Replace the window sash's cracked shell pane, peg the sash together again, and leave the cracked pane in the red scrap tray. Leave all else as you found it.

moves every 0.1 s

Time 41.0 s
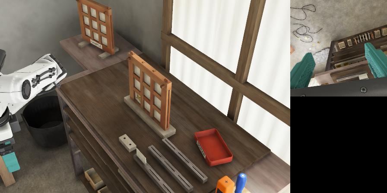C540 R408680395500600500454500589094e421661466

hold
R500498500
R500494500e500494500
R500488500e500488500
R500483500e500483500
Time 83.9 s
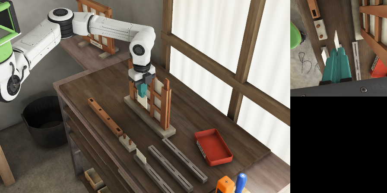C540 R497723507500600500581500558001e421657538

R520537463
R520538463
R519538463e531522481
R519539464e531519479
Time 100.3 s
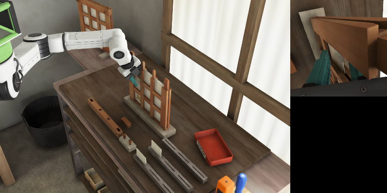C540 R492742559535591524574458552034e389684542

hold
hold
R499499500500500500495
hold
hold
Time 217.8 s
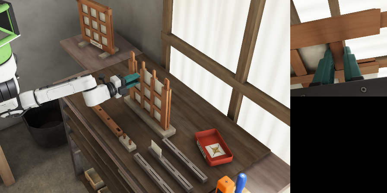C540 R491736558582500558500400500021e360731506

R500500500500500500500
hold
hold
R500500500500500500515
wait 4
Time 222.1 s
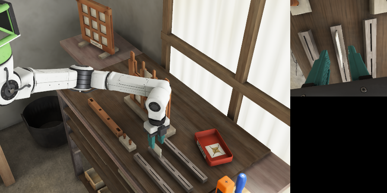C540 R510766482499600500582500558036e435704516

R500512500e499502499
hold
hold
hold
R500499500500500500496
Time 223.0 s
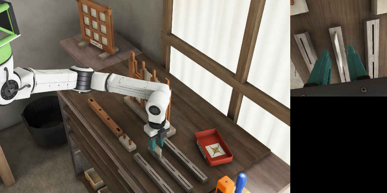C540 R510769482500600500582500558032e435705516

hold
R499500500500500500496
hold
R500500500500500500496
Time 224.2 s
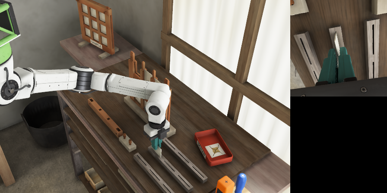C540 R510769482500600500582500558003e435705515

hold
R500500500500500500497
hold
hold
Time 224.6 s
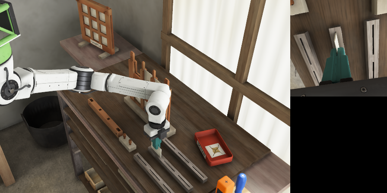C540 R510769482500600500582500558000e435705515

R500490500
R500478500
R500467500
R499463501
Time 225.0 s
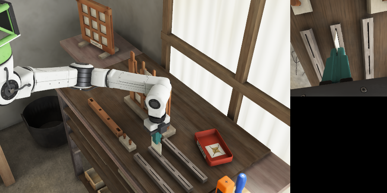C540 R510759482500600500582500558000e435702517

R498460503
R495460509
R490459519e491479517
R486459529e484477521
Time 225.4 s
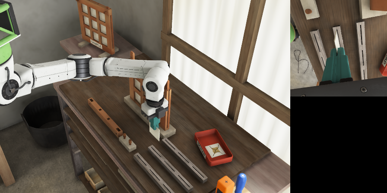C540 R507743488500600500582500558000e434695522

R483459536e479476523
R481461538e477469524
R480461539e475464524
R481461539e474460522
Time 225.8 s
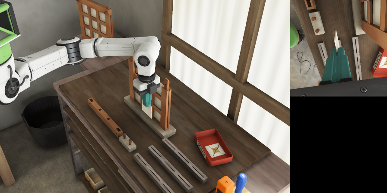C540 R499726504500600500582500558000e425682532

R481461539e474466518
R481461539e475464515
R481461539e474462513
R481460539
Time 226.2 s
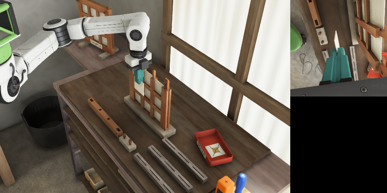C540 R492710520500600500582500558000e414667539

R481461539
R482462540
R488467544e483463502
R496473548
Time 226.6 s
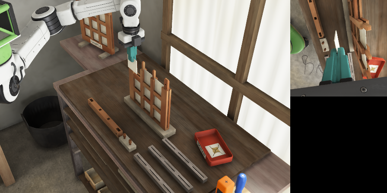C540 R486696535500600500582500558000e405655541

R506483551
R515493549
R516499539
R511501526
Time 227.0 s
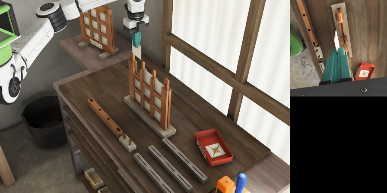C540 R490692556500600500582501558000e411650539

R506502513
hold
hold
R500500500
hold
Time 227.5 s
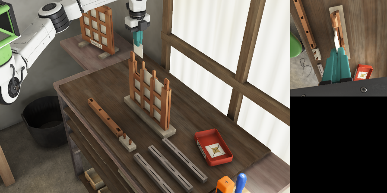C540 R491692558500600500582500558000e413650538

R500503500e500500501
R500509500e497501501
R500517500
R500525500
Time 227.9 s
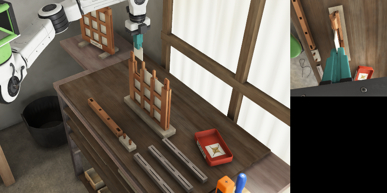C540 R491697558500600500582500558000e413651539

R500525499
R500521499
R500517500
R500514500
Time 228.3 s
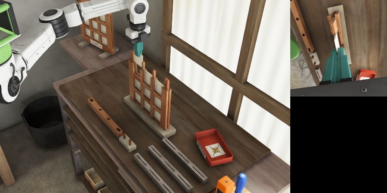C540 R491706558500600500582500558000e412657539

R500517499
R500523500
R500526500
R500525500e497512500
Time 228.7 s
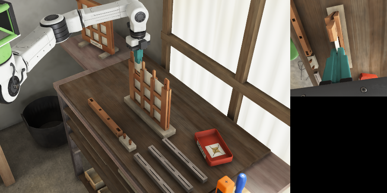C540 R492716558500600500582500558000e411662539

R500520499e498509500
R499515500e498507500
R500508500e500503500
hold
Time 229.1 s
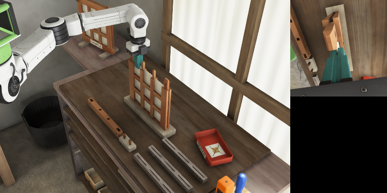C540 R491721558500600500582500558000e411665540

hold
R500500500500500500516
hold
hold
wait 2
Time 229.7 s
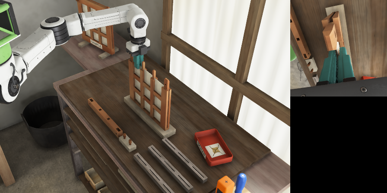C540 R491721558500600500582500558006e411665539

hold
hold
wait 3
R500490499500500500526
R499481499
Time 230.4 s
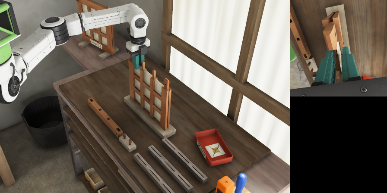C540 R491720558500600500582500558016e411665539

R496476497
R490478493
R479486485
R468496479
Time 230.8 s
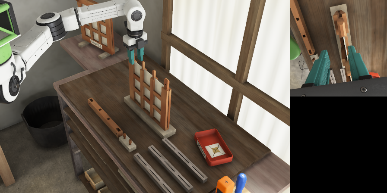C540 R487712555500600500582500558040e406661541

R462509478e457506507
R461519482
R463533490
R467542497499500500500
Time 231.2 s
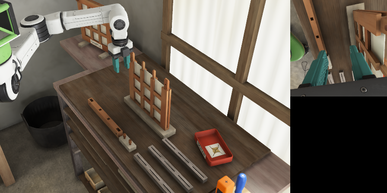C540 R473717548500600501582499558042e389666543

R469546500
R470547501e470524496
R470548501
R470547502
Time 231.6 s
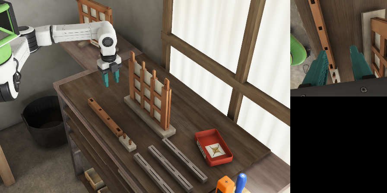C540 R459739549500600500582500558042e377677541

R470547501
R470546501
R472546501e476521489
R475544502
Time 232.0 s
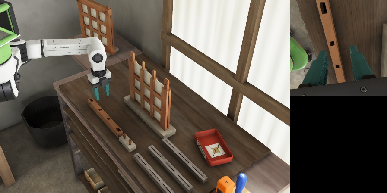C540 R447759549500600500582500558042e366688537

R483535501
R491525500
R498512500
hold
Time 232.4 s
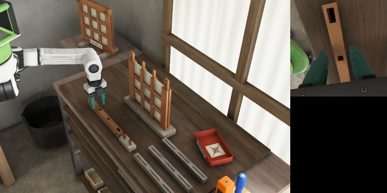C540 R442770549500600500582500558042e363694534

R500500500
hold
hold
R500504500
R500510501
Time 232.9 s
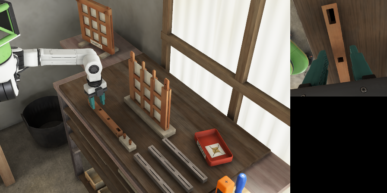C540 R442772550500600500582500558042e363694534

R500515500
R500517500
R499516500
R500513500
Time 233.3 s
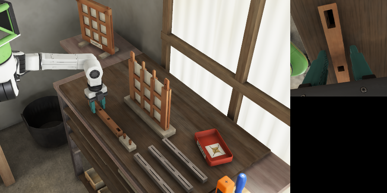C540 R442778550500600500582500558042e364698533

hold
R500502500
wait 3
R500499500500500500460
R500499500500500500460
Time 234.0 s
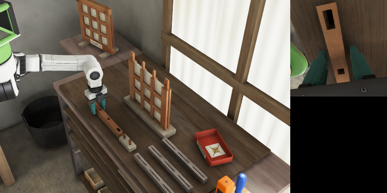C540 R442780550500600500582500558042e364699532

R500499500500500500460
R500500499500500500461
hold
hold
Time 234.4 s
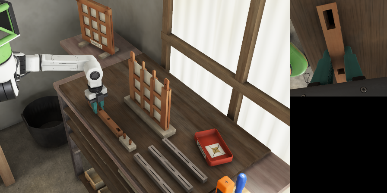C540 R442779550500600500582500558024e364699532

R500500500
hold
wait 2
R500490500
R500478500e497487505
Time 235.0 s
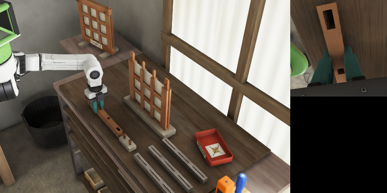C540 R442777550500600500582500558023e364698533

R504464500e498480508
R509455500e503477510
R517450500e510475511
R522448500e517474512
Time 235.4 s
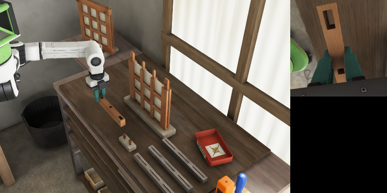C540 R445761550500600500582500558023e365689536

R525448499e522473512
R526448499
R526448500
R526448500
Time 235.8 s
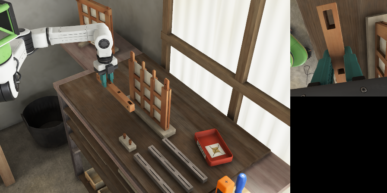C540 R457737550500600500582500558023e374678541

R526448500e524472506
R526448500e526469505
R526448500e526470503
R526449500e528470502
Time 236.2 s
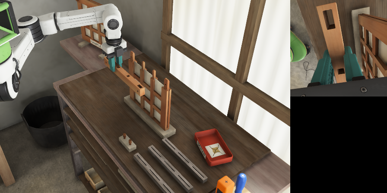C540 R468715550500600500582500558023e385666543

R530453502
R535460504
R543472507
R547486510
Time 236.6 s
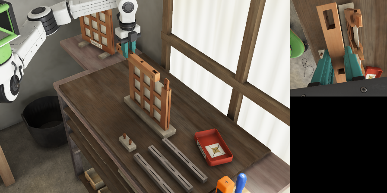C540 R484701552500600499582501558023e401656542

R540496510
R527500507
R513501504
hold
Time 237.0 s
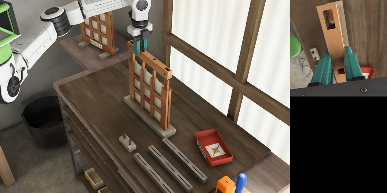C540 R494700555500600500582500558023e414655538

hold
hold
R500505500
R500510500
R500512500e500503501
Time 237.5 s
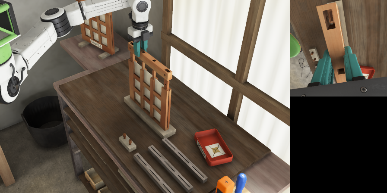C540 R494702555500600500582500558023e414656539

R500510499
R500510499
R500512500
R501516499
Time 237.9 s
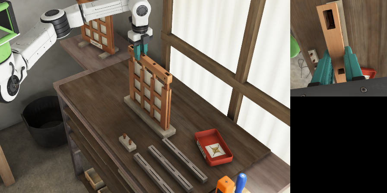C540 R494707555500600500582500558023e414657539

R500518499
R500518499
R500517499
R500515500
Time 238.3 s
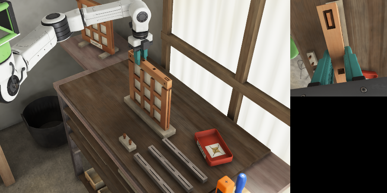C540 R494713555500600500582500558023e413661539

R500514500
R500513499
R500514499
R501515499
hold
